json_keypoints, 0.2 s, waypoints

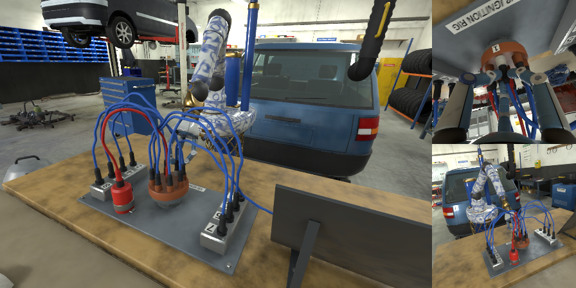R 630 136 126, 59 2 -81, 64 61 48, 14, tips 0 -13 144, 13 8 145, -14 9 145. Base. Camera 1088 473 432, -84 -37 -39, -41 91 3
{"arm": {"points": [559.2, 133.7, 223.4, 618.9, 125.7, 118.2, 640.4, 146.2, 134.3], "thumb": [0.0, -12.7, 144.0], "index": [13.0, 8.0, 145.0], "middle": [-14.2, 8.8, 145.4]}, "base": [0.0, 0.0, 0.000]}

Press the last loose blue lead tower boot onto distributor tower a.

{"arm": {"points": [560.1, 133.3, 222.9, 613.7, 119.9, 113.4, 646.2, 150.9, 137.3], "thumb": [0.0, -22.9, 147.1], "index": [20.8, 12.1, 147.1], "middle": [-20.3, 11.9, 147.0]}, "base": [-0.1, 0.0, 0.000]}
